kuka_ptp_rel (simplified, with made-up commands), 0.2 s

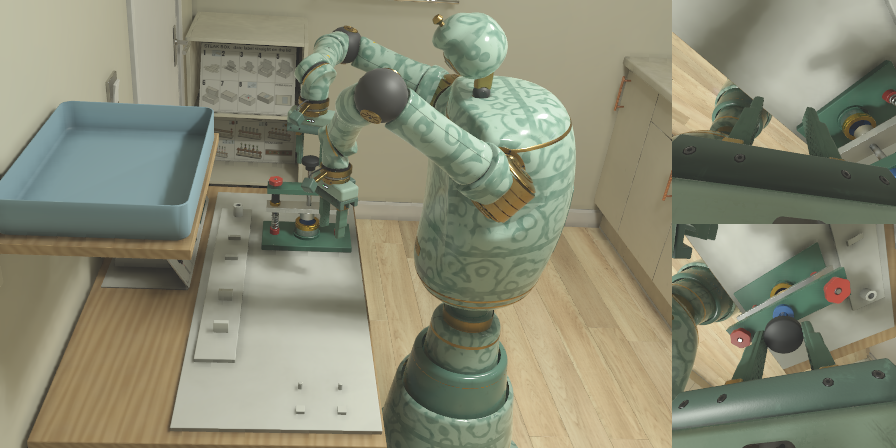R joints 113 33 -92 112 -111 111 -32, 409 -111 230, 0 -1 -100, 97 -26 0, 42. L joints 136 10 -130 119 134 -56 131, 361 53 143, 0 0 -100, 54 -84 0, 48. Torso joints 348. Base. Camera 474 1469 964, -7 -86 -50, -100 5 7

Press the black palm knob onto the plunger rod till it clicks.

R: PTP_REL {A1 -0.67, A2 0.09, A3 -0.23, A4 0.37, A5 -0.45, A6 -0.58, A7 0.50}
R: GRIP(33.1)
